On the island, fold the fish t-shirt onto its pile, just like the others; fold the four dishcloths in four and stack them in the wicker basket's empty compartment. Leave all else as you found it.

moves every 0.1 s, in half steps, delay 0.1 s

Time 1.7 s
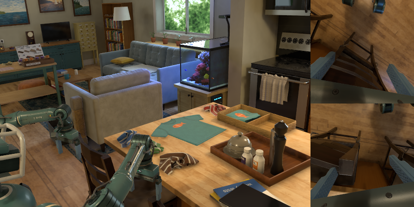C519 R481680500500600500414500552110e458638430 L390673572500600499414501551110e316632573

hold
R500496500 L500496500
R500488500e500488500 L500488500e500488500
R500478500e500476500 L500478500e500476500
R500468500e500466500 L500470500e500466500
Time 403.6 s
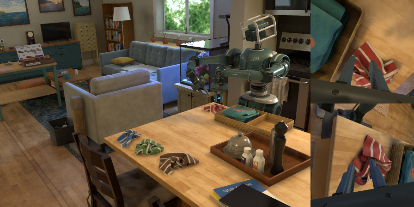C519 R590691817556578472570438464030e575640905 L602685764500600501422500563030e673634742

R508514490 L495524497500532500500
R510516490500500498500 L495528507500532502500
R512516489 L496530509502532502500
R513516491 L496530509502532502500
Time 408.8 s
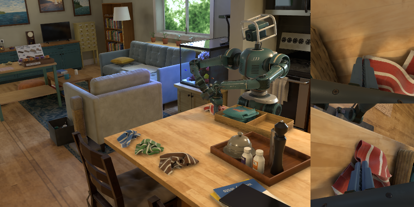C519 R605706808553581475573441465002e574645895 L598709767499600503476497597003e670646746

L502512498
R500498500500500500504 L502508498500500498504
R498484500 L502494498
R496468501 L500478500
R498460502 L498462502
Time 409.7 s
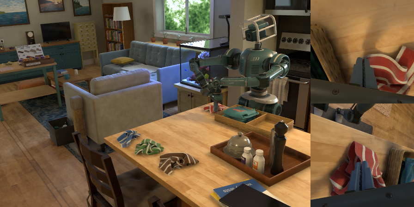C519 R604697808553581474573442465002e574642896 L598702768500600503476497597003e670643746

hold
hold
hold
R496482503499494504500 L506482501500484500500
R491462504496488509500 L512464500500470498500
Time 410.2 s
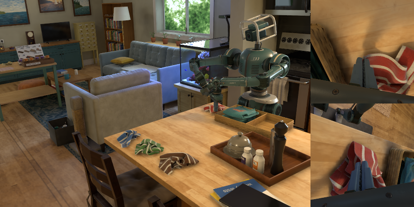C519 R604696808552582475574442466002e574641896 L599701768500600503471497596003e670642745

R491452504494486511500e498470500 L516456499499468496500
R491454504494484511500e498470502 L516458499501468496500
R491454506494484511500e498472502 L516458499502466498500
R491456504494486511500 L516458499501466496500
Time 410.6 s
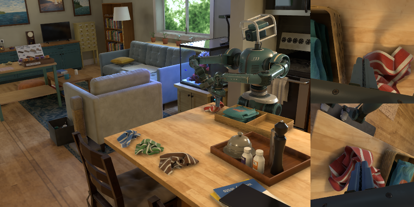C519 R602685809548585477582448478002e574635897 L602691767501600503448498585003e673638743

R491456504494486511500 L516458501501466496500e507472493
R491454504494486511500 L515458501499466496500e509474492
R491454504494484511500 L516458499499468496500e509480494
R491456504494484511500 L516458499502468498500e507478495
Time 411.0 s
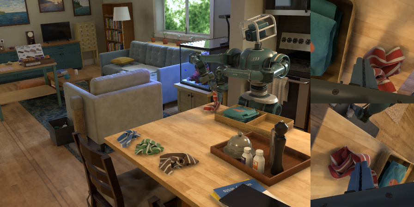C519 R600675810543588478588454490002e574629897 L606682768503600503428500569003e674633742

R492460502492486510500 L514458499504468497500
R492462502490486510500 L514458499504470497500
R494460503488484511500 L514456499504470497500
R494464503489484508500e501482506 L515462501504470497500
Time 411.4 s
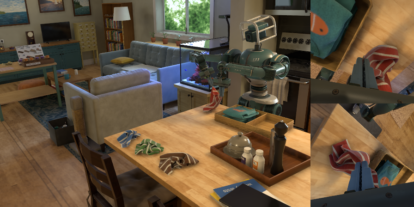C519 R598666811538589476592462504002e574627898 L609672768503600506413500550003e677629740

R494464501489484508500 L514460499504470499500
R494464501487484509500 L514458499504470499500
R496464503488486511500 L514460499504470499500
R494462503488486511500 L512460500504472499500
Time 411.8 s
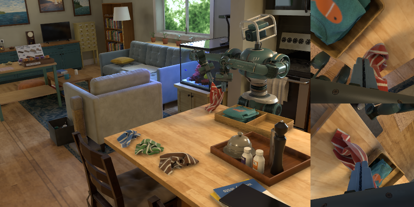C519 R597658811535589472593469518002e575624900 L612663768502600510404499528003e680624738

R494462501487484509500 L514458499504470497500
R494462501487484509500 L514460499506470497500
R494464503489484508500 L514460499504470499500
R494464503489484508500 L514458499504470499500
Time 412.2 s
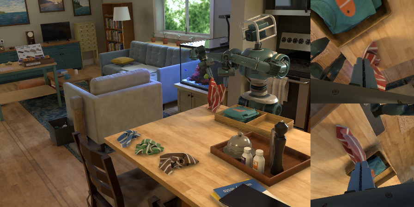C519 R595649811532589468592478532002e575622901 L615654767500599513400499506003e683621737

R496466501489486506500 L514460499506472499500
R494468499487488505500e502490512 L514464499506472501500
R494468499486488503500 L516466499504472501500
R496468501488488502500 L516464497504472501500
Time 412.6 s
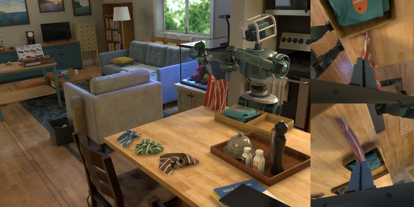C519 R594642811532587462589485542002e575620902 L618646767496599516401499484003e687617736

R496468501488488502500 L516464497506472501500
R494468501488490502500 L516464497506472501500
R494468501488490502500 L516464497504474501500
R494470501488488502500 L516464497504474501500e526482495
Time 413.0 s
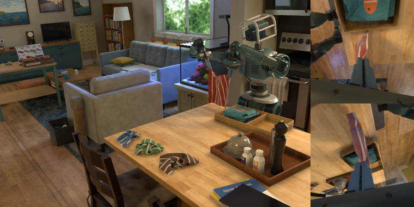C519 R593635812534584458586491551002e576620903 L622637767492598519407499463003e691614735

R494470501488488502500 L516464497504472501500e524478497
R494468501488488502500 L516464497506472501500
R494468501486488503500 L516464497507472503500
R496470499488488502500 L514468497505474503500
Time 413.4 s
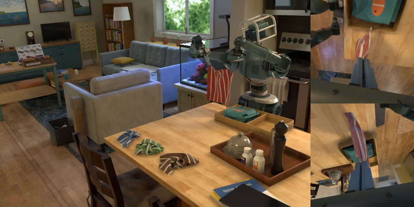C519 R592628812537580453581498559002e576619903 L625629766486597521417500444003e696611734

R498482500 L510480498502484502500
R500494500498498500500
hold
L498500500
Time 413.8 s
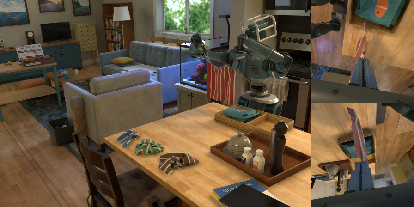C519 R591625812538579452579500562002e576619903 L627627766484597520421500438003e698610734

hold
hold
B500498501
B499494504
